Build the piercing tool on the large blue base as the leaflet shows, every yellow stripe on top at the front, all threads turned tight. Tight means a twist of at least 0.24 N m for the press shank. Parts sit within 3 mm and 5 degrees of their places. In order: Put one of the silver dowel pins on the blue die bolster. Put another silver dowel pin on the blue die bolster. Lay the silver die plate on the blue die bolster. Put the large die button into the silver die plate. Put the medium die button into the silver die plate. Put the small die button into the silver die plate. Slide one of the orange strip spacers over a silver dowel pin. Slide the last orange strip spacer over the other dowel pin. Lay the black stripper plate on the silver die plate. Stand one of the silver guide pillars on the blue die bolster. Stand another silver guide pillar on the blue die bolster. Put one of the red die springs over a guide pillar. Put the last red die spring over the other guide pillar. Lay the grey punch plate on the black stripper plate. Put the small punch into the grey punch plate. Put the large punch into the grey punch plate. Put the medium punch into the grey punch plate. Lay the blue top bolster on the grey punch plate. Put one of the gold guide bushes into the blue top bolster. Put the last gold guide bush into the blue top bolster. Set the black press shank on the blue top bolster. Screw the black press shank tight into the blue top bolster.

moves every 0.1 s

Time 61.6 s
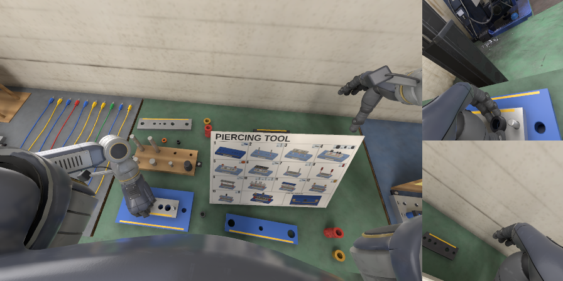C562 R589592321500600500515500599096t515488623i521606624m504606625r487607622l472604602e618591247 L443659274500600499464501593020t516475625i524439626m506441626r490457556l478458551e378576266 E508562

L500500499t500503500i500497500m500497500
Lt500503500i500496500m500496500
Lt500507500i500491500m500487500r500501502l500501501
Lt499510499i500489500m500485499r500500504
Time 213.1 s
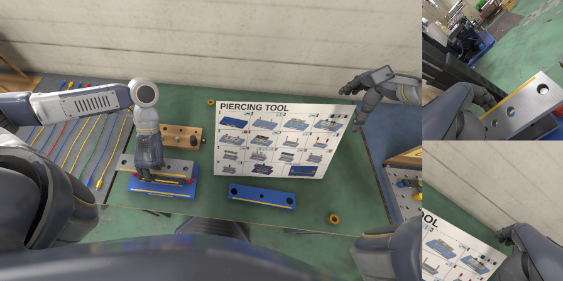C562 R589591321500600500515500599096t515488623i521606624m504606625r487607622l472604602e619591246 L455635300506600499512501599050t515487624i524422625m507422626r490457556l478458551e391568299 E508562

hold
Lt503467492
hold
hold
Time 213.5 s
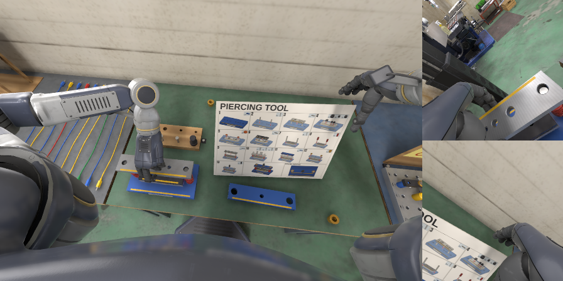C562 R589591321500600500515500599096t515488623i521606624m504606625r487607622l472604602e619591246 L455635300506600499512501599050t515487624i524422625m507422626r490457556l478458551e391568299 E508562

L500498498
L500501498e503500502
L500504499e502500502
L500505499e503502502
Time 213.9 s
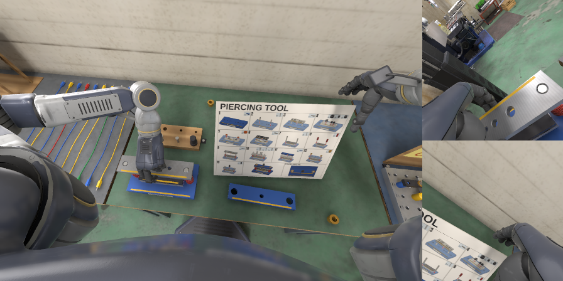C562 R589591321500600500515500599096t515488623i521606624m504606625r487607622l472604602e619591246 L455638300506600499512501599050t515487624i524422625m507422626r490457556l478458551e392569299 E508562

L500505499e502503501
L500505498e502505500
L500505498e502503501
L500505499e503502502
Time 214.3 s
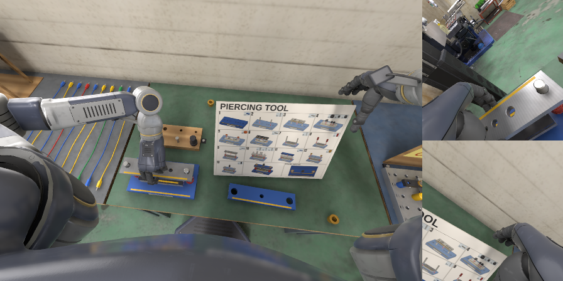C562 R589591321500600500515500599096t515488623i521606624m504606625r487607622l472604602e619591246 L455642300506600499512501599050t515487624i524422625m507422626r490457556l478458551e392571299 E508562

L500505499501500500500e502503501
L500505498e503504501
L500504498e502502501
L500503499e503503501
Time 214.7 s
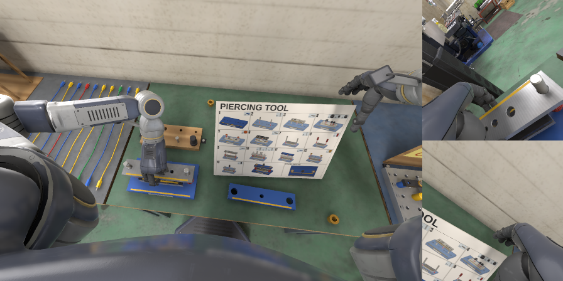C562 R589591321500600500515500599096t515488623i521606624m504606625r487607622l472604602e619591246 L455646300506600499512500599050t515487624i524422625m507422626r490457556l478458551e393573299 E508562

L500502499e502504500
L500500499e501500501
Le501499501
hold
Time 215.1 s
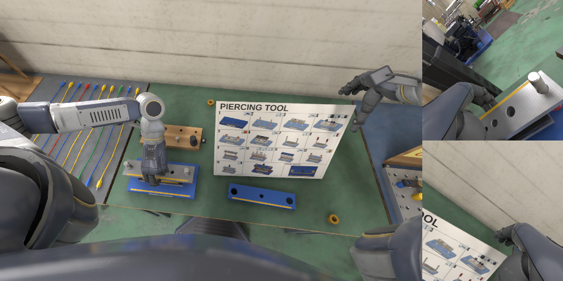C562 R589591321500600500515500599096t515488623i521606624m504606625r487607622l472604602e619591246 L455648300506600499512500599050t515487624i524422625m507422625r490457556l478458551e393574299 E508562

hold
L500500498t501483498i499508499m500509498
Lt501500500i500501500m500501500
L500498499t500501500i500498500m500498500
L500497499t500502500i500497500m500497500
